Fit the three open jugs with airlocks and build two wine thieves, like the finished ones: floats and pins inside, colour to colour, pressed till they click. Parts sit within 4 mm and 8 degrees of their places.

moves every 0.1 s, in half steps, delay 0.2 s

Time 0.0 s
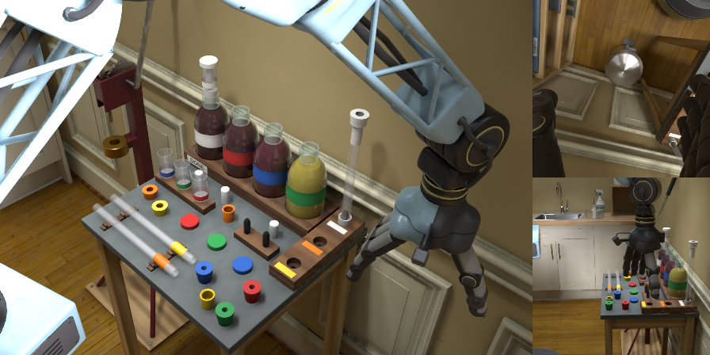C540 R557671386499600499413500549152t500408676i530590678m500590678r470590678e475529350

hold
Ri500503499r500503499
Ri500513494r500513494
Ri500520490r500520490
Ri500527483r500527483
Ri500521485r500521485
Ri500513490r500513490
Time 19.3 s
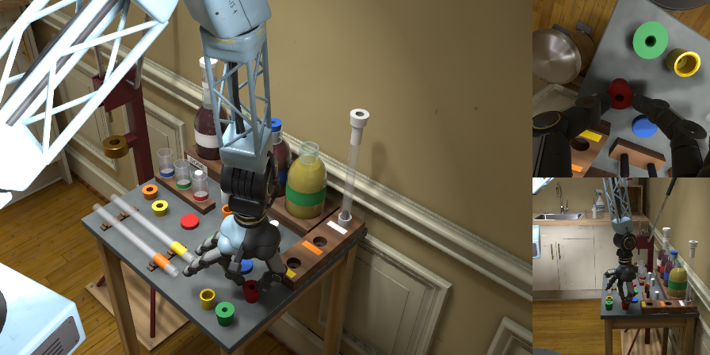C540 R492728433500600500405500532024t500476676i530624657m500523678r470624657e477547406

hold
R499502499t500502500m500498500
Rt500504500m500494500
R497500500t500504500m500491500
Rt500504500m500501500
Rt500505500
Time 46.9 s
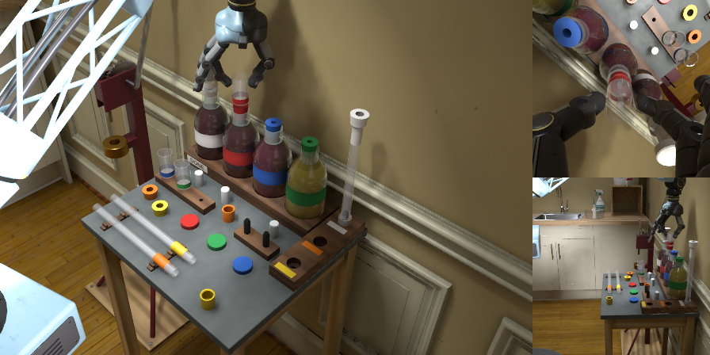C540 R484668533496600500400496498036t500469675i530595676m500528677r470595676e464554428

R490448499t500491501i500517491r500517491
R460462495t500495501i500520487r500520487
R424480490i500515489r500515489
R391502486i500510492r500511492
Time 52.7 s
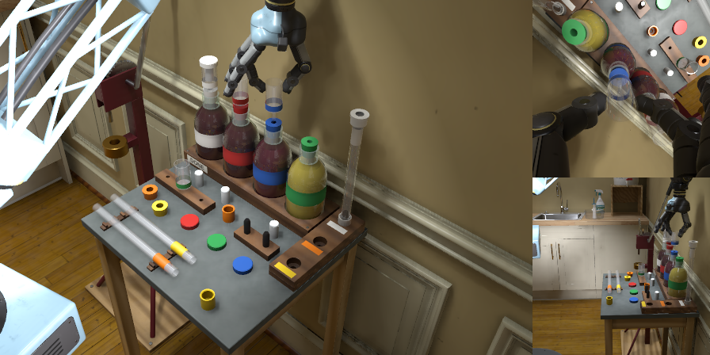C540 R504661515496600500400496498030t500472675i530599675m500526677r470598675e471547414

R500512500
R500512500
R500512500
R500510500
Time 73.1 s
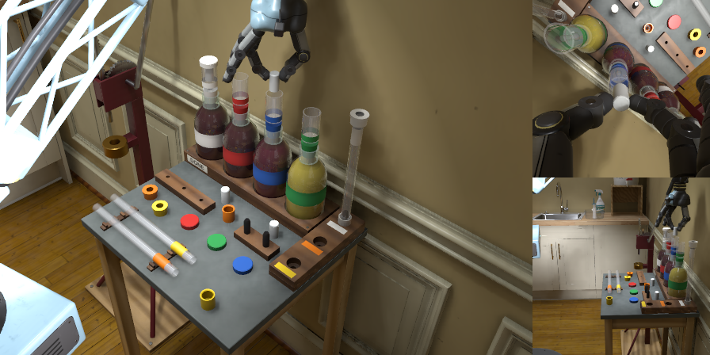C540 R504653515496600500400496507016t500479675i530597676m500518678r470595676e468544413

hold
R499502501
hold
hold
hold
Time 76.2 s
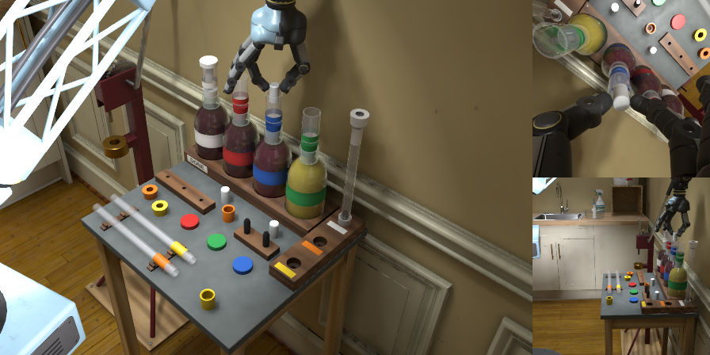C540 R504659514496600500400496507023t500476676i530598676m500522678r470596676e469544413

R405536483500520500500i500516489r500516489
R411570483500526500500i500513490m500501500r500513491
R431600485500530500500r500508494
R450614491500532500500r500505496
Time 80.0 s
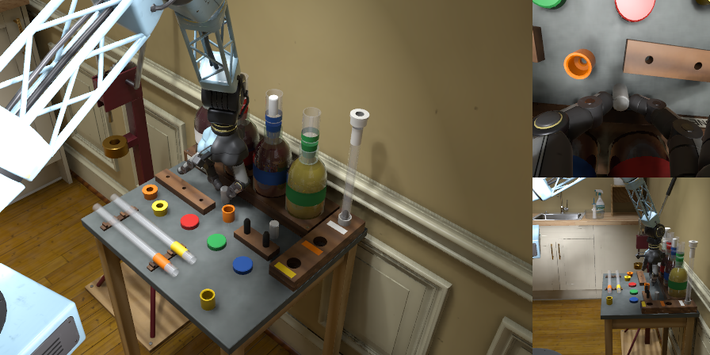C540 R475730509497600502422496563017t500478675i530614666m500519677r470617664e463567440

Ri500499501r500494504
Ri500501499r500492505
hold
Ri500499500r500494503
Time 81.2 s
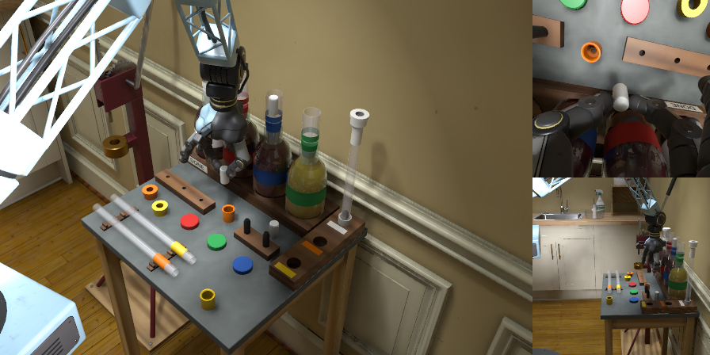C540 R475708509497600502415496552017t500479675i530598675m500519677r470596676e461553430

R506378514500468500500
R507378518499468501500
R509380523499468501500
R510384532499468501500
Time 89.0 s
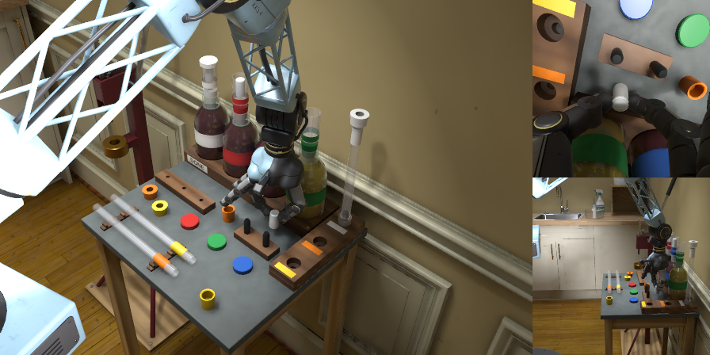C540 R505716479497600502410497544017t500478675i530610669m500518677r470610669e479552410

R510360510499478501500i500495503r500503498
R516360515499476501500
R521362521500476500500
R527364527500476500500i500497501
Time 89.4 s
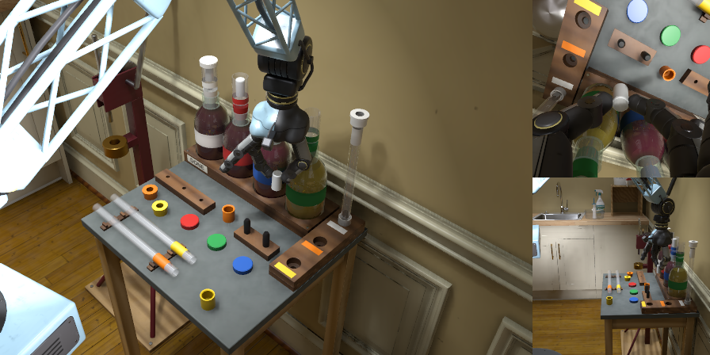C540 R506687480497600501405497530017t500478675i530606671m500518677r470604673e473539399

R539372538499478501500
R549384548499480501500i500496502r500503498
R557416556499484501500i500495502
R556450555500490500500
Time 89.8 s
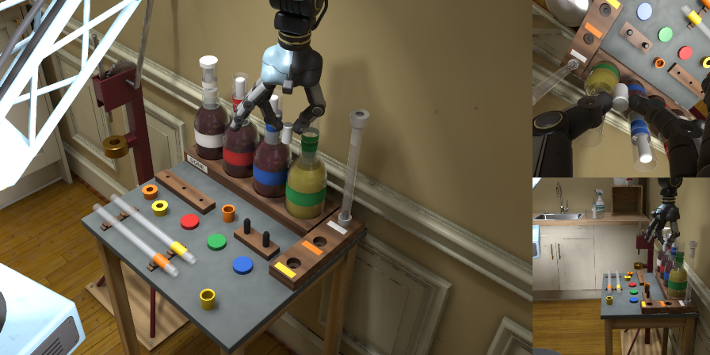C540 R513659486497600501401497514017t500478675i530602673m500518677r470605672e471535394

R540490539500494500500i500496502
R523516522
R507520507
R503510503
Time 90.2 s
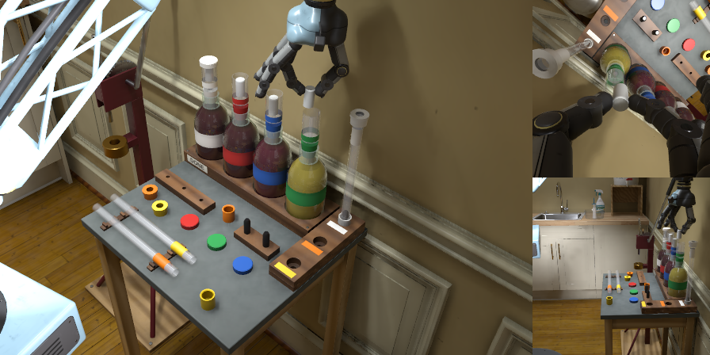C540 R522651496496600500400496507017t500478675i530597676m500518677r470605672e475541400

hold
hold
R503504500
R506508497
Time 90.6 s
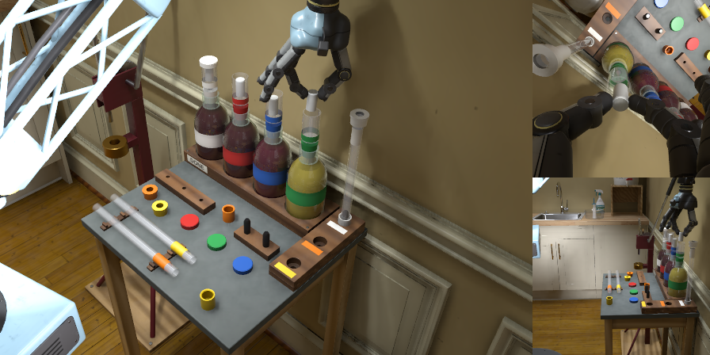C540 R523653496497600500400497507017t500478675i530596676m500518677r470605672e476542400

R504518499
R501526499
R500530500
R500528500
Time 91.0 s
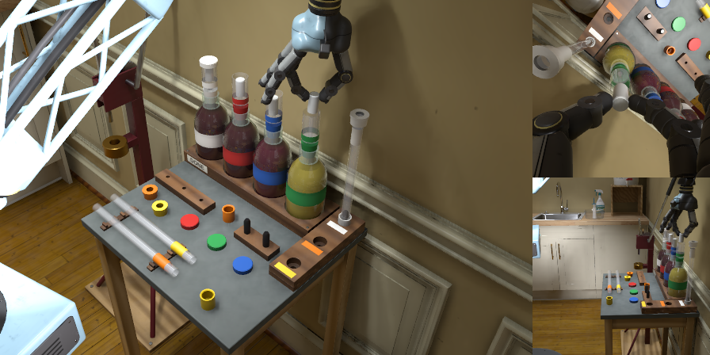C540 R524656496497600500400497507017t500478675i530596676m500518677r470605672e477543401

R500518500
R499508501
hold
hold
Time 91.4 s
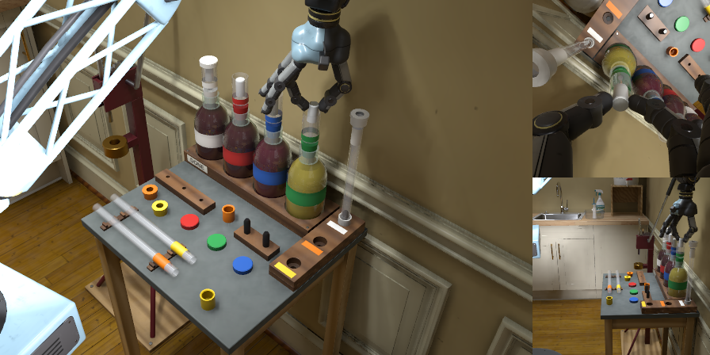C540 R524661496497600500400497507017t500478675i530596676m500518677r470605672e478545401

Rt500505498i500499500m500492497r500502499
R500498500t500502499m500497499r500501500
Rt500499500i500501500m500501500
Ri500501500
Rt500499500m500501500
R499496499t500499500
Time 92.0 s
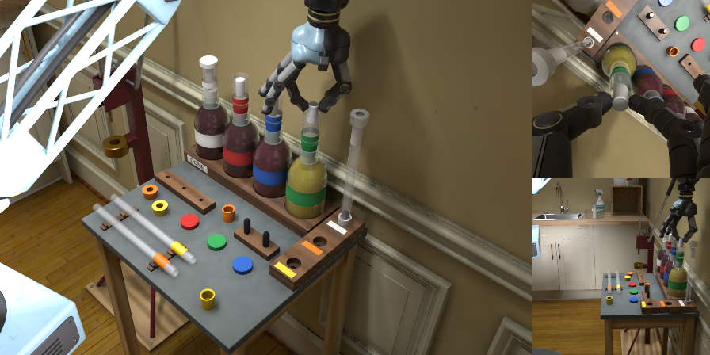C540 R524661496497600500400497507019t500477676i530596676m500519678r470605672e478545401

R496484496t500497500i500502499m500503500r500502499
R491474489t500494500i500511494m500507500r500508495
R476488471i500517490r500512491
R458514454i500520487r500509493
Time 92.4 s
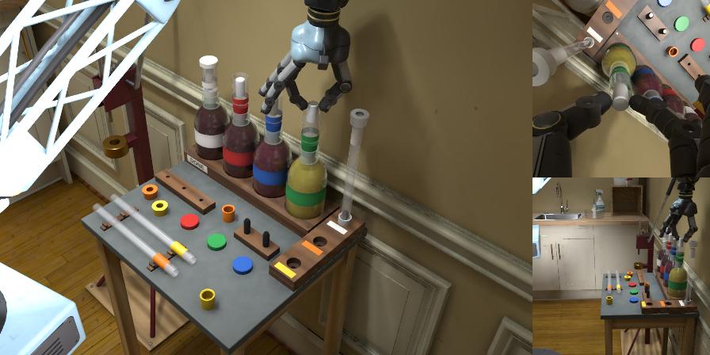C540 R524659496497600500400497507023t500475676i530597676m500521678r470606672e477543400

R444548437i500515489r500513489
R436572429499500499500i500511491m500501500r500513490
R436590426i500507494
R438596429
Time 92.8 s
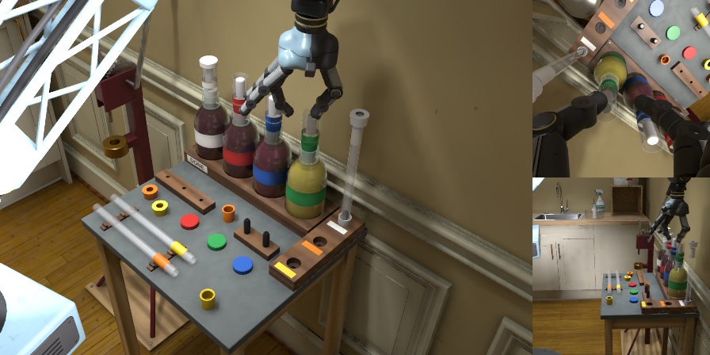C540 R514664485497600500400497507033t500470676i530618662m500527678r470614666e472536394

R443604433500500500500r500505496
R446606438i500501499r500504496
R447608443501498499500i500501499r500502498
R453612445
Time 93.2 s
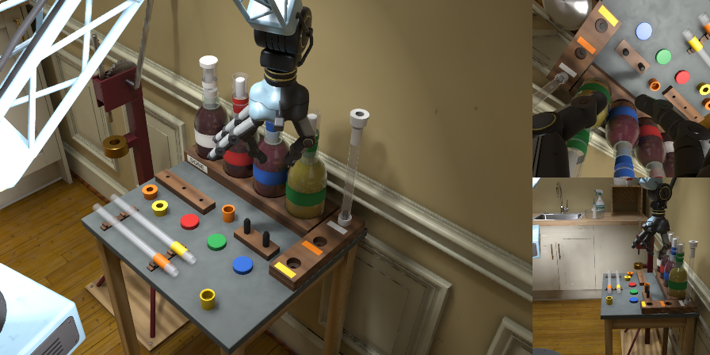C540 R502684471498600500400498507034t500470676i530624658m500527678r470623659e472535394

R457616450499500499500
R461618454
R466614461
R474604469501500499500
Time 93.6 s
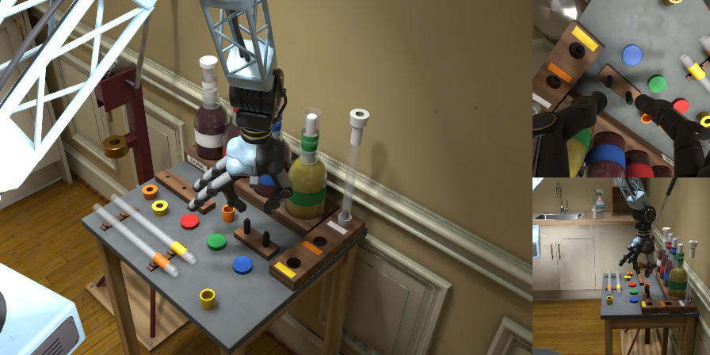C540 R492708460499600500400499507034t500470676i530624657m500527678r470624657e475542402

R484580482
R491554492
R497526497499500499500
hold
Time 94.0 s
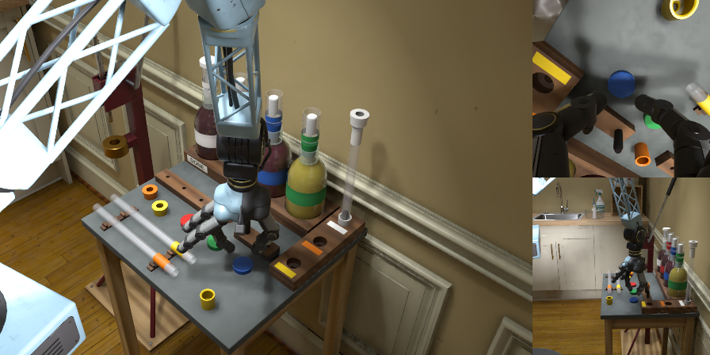C540 R487728454499600500400499507034t500470676i530624657m500527678r470624657e476551413

hold
hold
Rt500501500m500499500
R500504500t500502500i500499501m500497500
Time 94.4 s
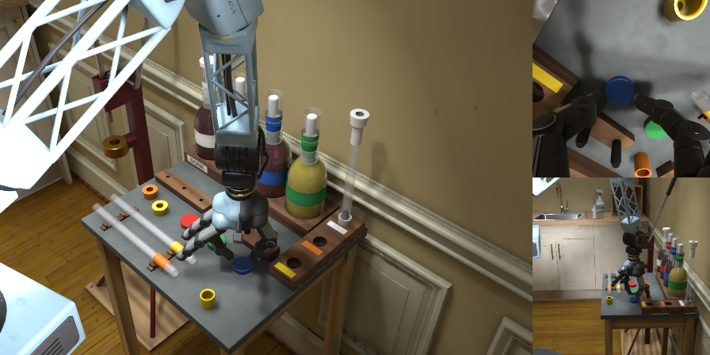C540 R487730454500600500400500507034t500470676i530624657m500527678r470624657e476552414

R499506499t500505499i500496504m500493498r500495504
R499510499t500501500i500501500m500499500r500500499
R497512500m500502501r500501499
R499512501
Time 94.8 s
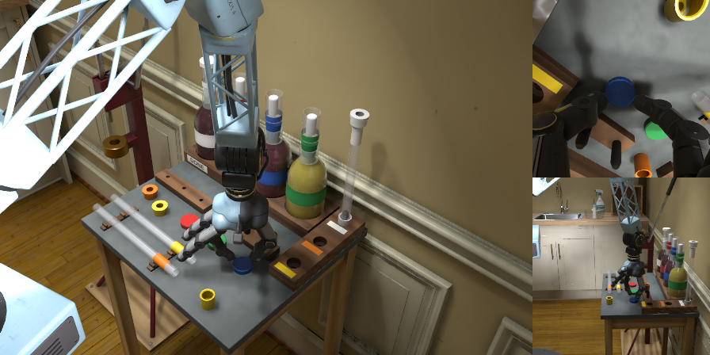C540 R487731454500600500400500507027t500473675i530623659m500523677r470622659e476553415

R500512500r500502499
R500512500
R500512500
R500508500
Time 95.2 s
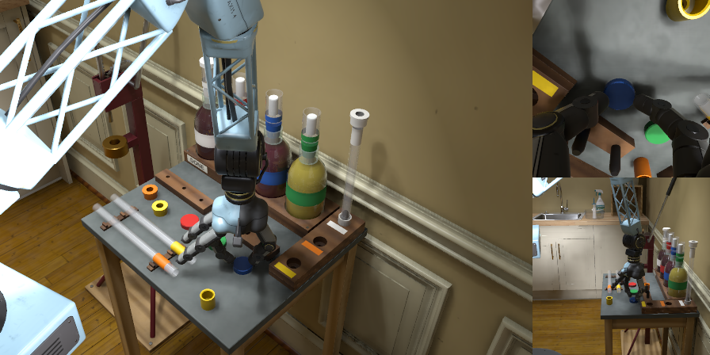C540 R487733454500600500400500507030t500472675i530625657m500526678r470625656e476555417

R500498500
hold
Rt500498501
hold
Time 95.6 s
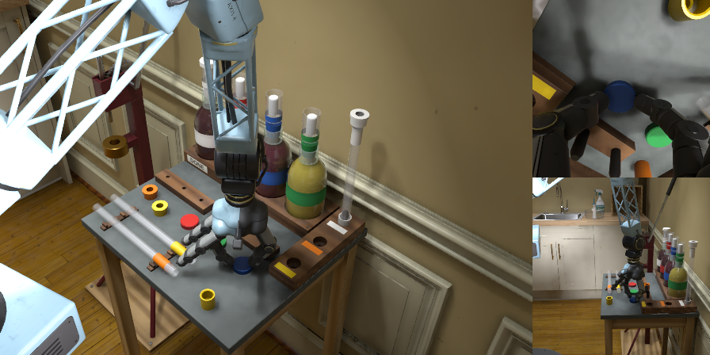C540 R487734454500600500400500507030t500473675i530625657m500526678r470625657e476555417

hold
hold
R500502500t500501501m500498500
Rt500505500m500495500
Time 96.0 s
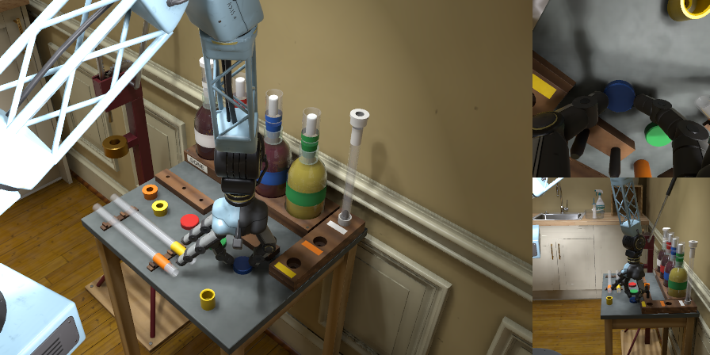C540 R487734454500600500400500507031t500472676i530625657m500526678r470625657e476555417

Rt500505500m500495500
Rt500506500m500498500
Rt500506500m500499500
R500502500m500499499
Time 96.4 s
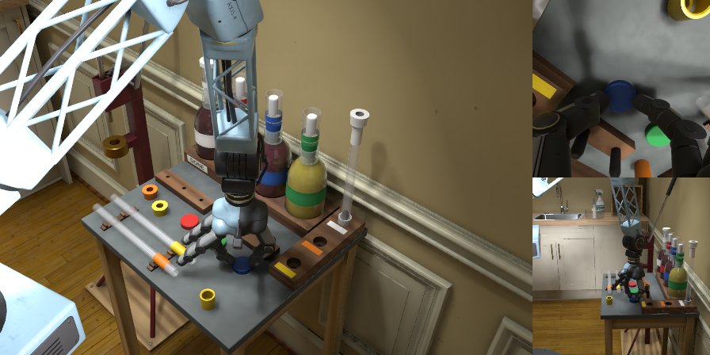C540 R487734454500600500400500507026t500475676i530625657m500524679r470625657e476555417

Rt500504498i500499501m500492497r500499501
Rt500510496i500496504m500482494r500496503
Rt500515494i500493506m500475491r500492507
R500496500t500514495i500491507m500476491r500493506
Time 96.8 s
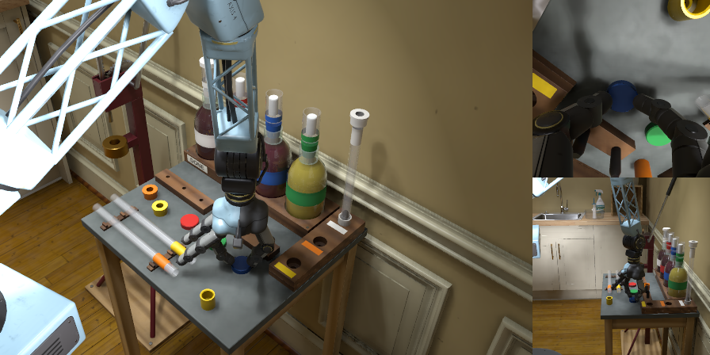C540 R487734454500600500400500507022t500478676i530624657m500523678r470624657e476555417

R500472500t500514494i500491507r500492506
R499442504i500494504r500492506
R499404516i500497502r500492505
R500378531r500492505
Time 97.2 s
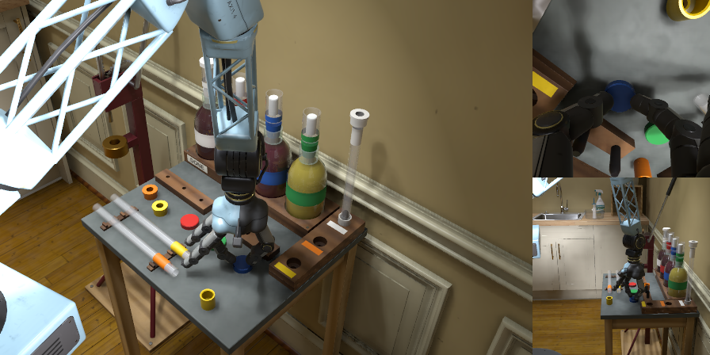C540 R487730454500600500400500507020t500478676i530610669m500522678r470614666e475551414

R503366548r500492505
R505368558r500492505
R509374571
R515376579
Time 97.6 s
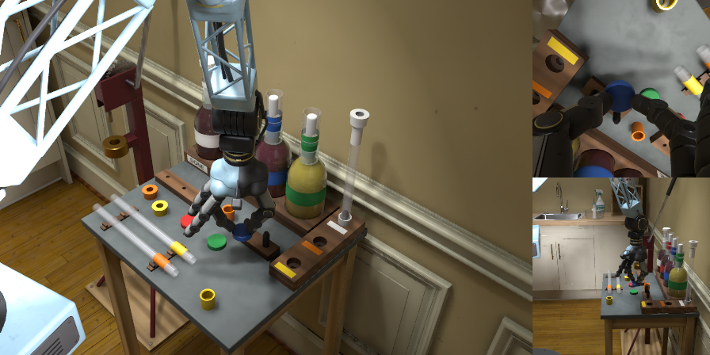C540 R487705462501600500400501507020t500478676i530605672m500522678r470605672e469537401

R519382586
R522388592
R527394599
R531398603
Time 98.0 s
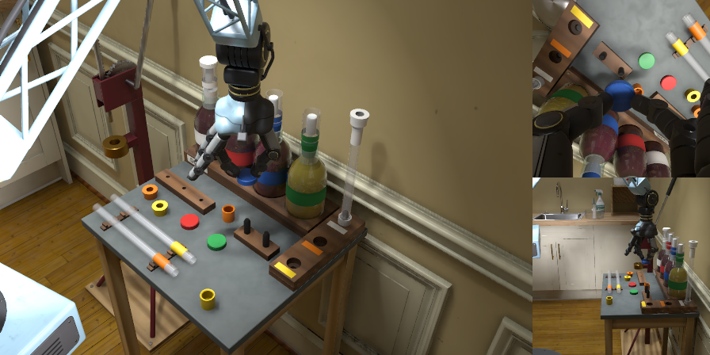C540 R490681478500600500400500507020t500478675i530605672m500522678r470600674e465532397

R535406607
R539418608
R538442601
R533466586
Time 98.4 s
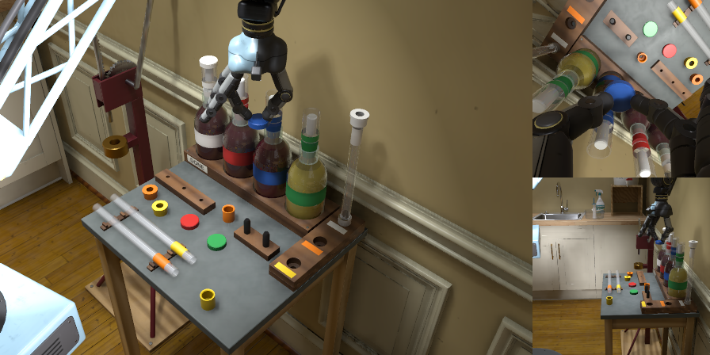C540 R497660499500600500400500507020t500478675i530605672m500522678r470600674e465535404

R523498556
R513518530
R504520510
R501508504
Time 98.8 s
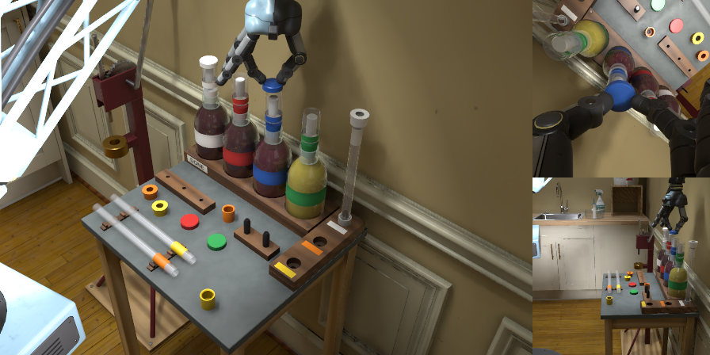C540 R503655513500600499400500507020t500478675i530605672m500522678r470600674e468543413

R500502500503500500500
hold
hold
hold
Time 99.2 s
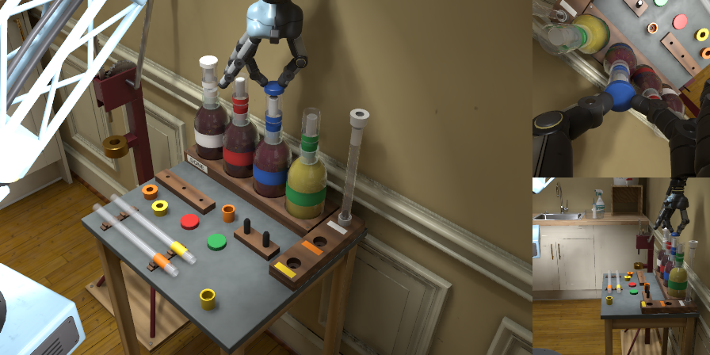C540 R503657514500600500400500507020t500478675i530605672m500522678r470600674e468544413

R500504500
R501508499
R501510499
R500510500
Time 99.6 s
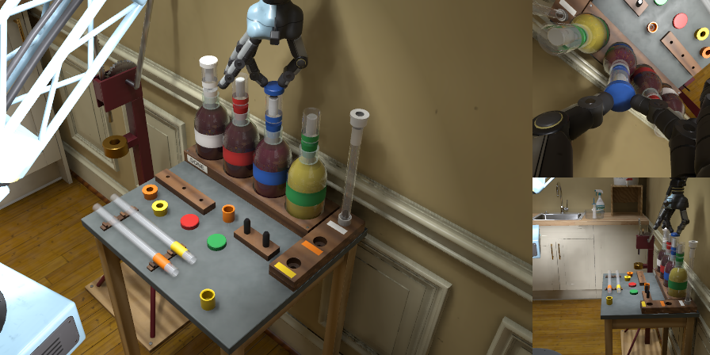C540 R503657514500600501400500507020t500478675i530605672m500522678r470600674e468544413

R500512500
R500512500
R500512500
R500510500
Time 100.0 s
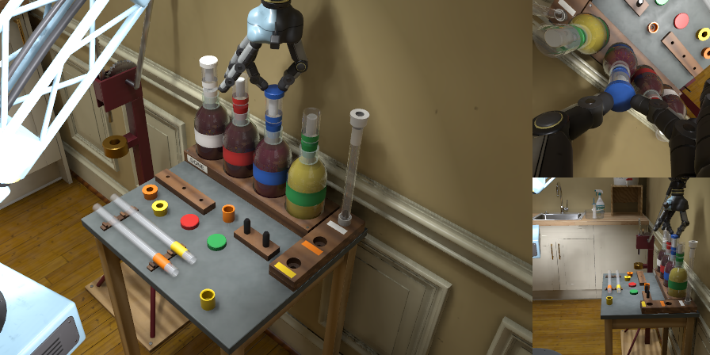C540 R504660514500600501400500507020t500478675i530605672m500522678r470600674e469545413

R499512499
R499518499
R500522500
R500526500
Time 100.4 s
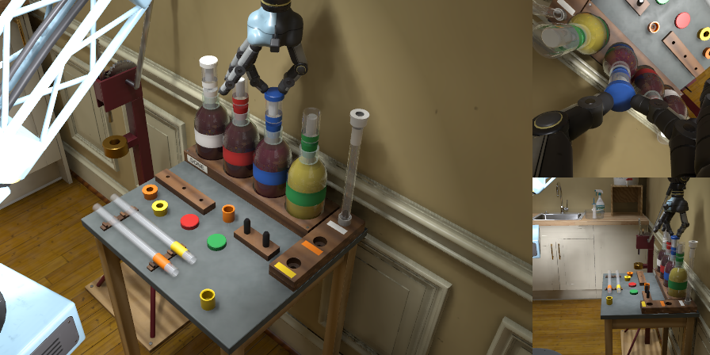C540 R503661514500600501400500507020t500478675i530605672m500522678r470600674e469545414

R501530499
R501534499
R501538499
hold
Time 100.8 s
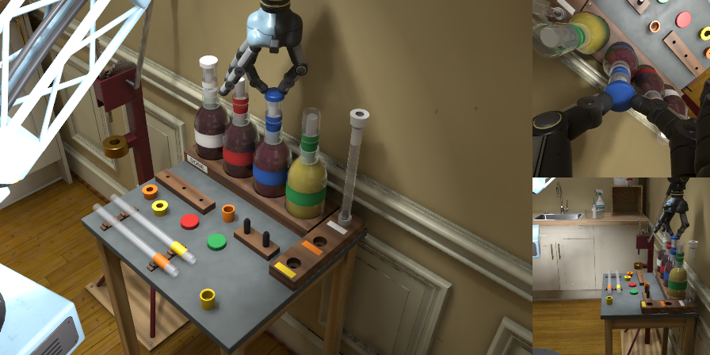C540 R503661514500600501400500507020t500478675i530605672m500521677r470600674e469545414

R503504503500500500500
R501504501499500501500
hold
hold
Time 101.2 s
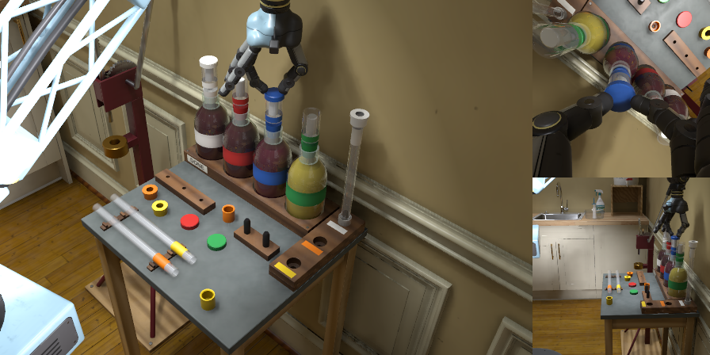C540 R504661515501600501400501507020t500478675i530605672m500521678r470600674e469545414

hold
hold
R500502497
R500500497t500511496i500505496m500482493r500505497
Rt500502499i500510493m500494497r500513492
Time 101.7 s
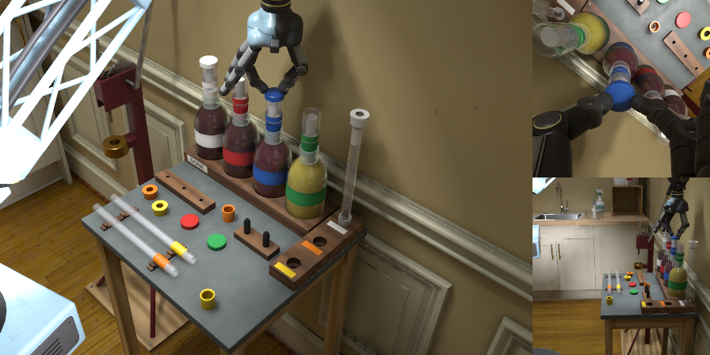C540 R503661514500600501400500507020t500478675i530605672m500521678r470600674e469545413

Rt500495501i500517487m500503500r500522485
Rt500494501i500515488m500505500
R500496497t500493501i500509493m500506501
R496482496t500493501i500506495m500503501r500505495
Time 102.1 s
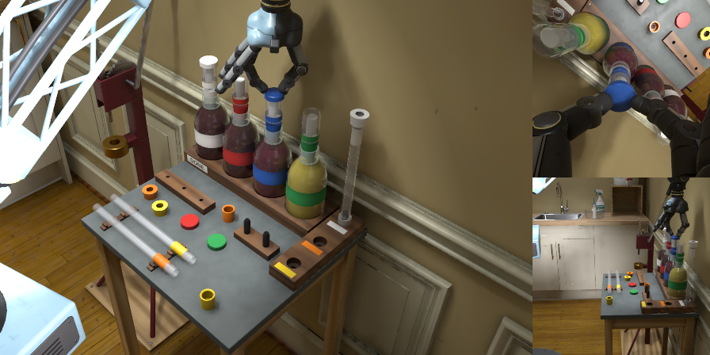C540 R503661514500600501400500507024t500476675i530616664m500523677r470619662e469545413

R487468493499498501500t500497500r500503497
R462474476t500499500i500505496
R437498458t500501500i500505496
R413530443499498499500
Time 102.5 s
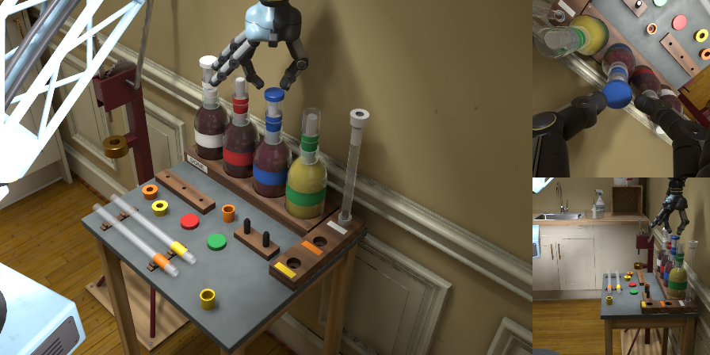C540 R500657512499600500400499506033t500471676i530621660m500526678r470624657e467541411

R402556437
R400576439500496500500
R406586444i500502498
R413598451499496501500
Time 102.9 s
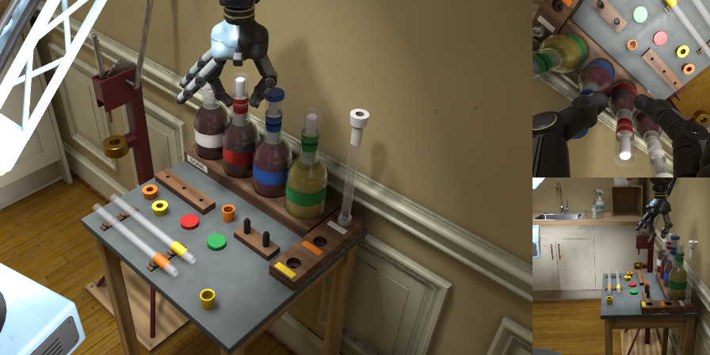C540 R481667500501600500400501505032t500471676i530623659m500526678r470624657e459532406

R420608458499494501500
R427616465499494501500
R436620471499496501500i500503497
R449628481499496501500
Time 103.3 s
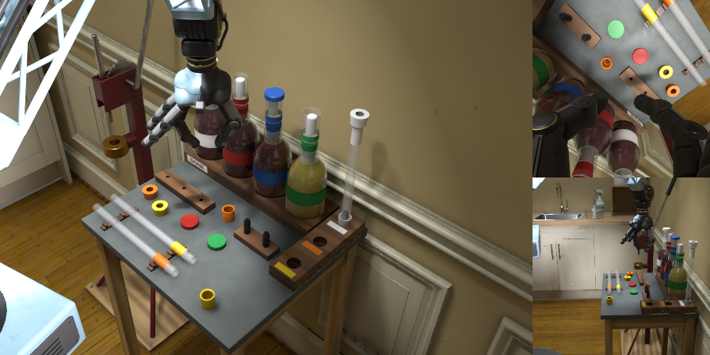C540 R464689491500600500400500501032t500471676i530623659m500526678r470624657e457535412

R460632486500496500500
R474628492
R484616496501498501500
R493590499
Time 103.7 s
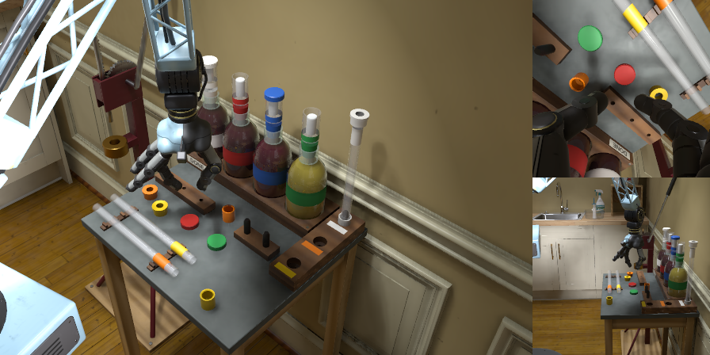C540 R455715488500600499400500499032t500471676i530622659m500526678r470624657e457547428

R499562499501498499500
R500528500
hold
R503500500
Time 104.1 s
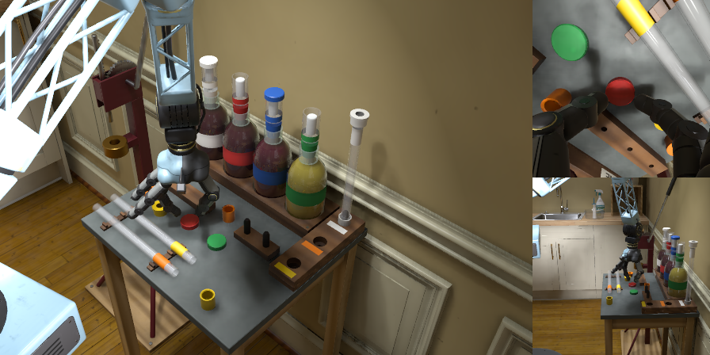C540 R454730487500600499400500498032t500471676i530622659m500526678r470624657e457556436

hold
hold
hold
R500502500
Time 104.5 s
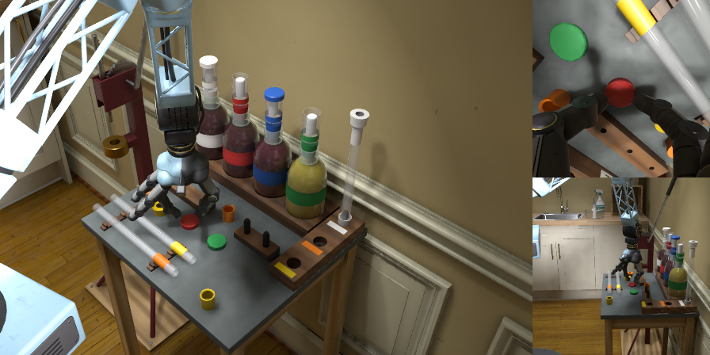C540 R455730487500600500400500498032t500471676i530622659m500526678r470624657e457556436

R497506503
R496510504
R497510503
R499512501
R500512500
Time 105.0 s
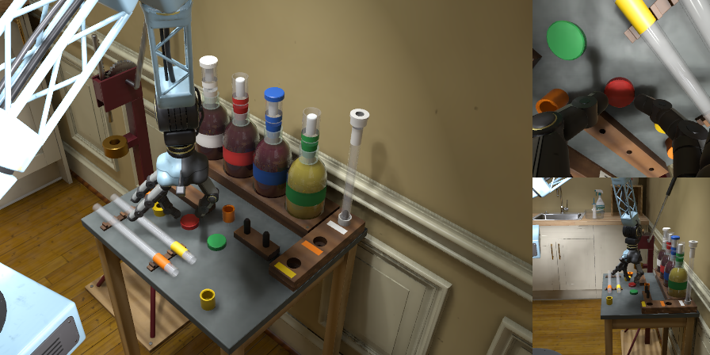C540 R454731488500600500400500498032t500471676i530622659m500526678r470624657e457558438

R500512500
R500510500
R500510500
R500508500
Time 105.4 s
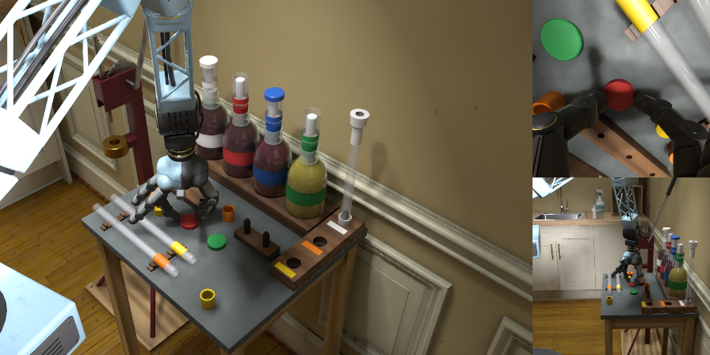C540 R454734488500600500400500498032t500471676i530622659m500526678r470624657e457560439

R500500500
hold
hold
hold
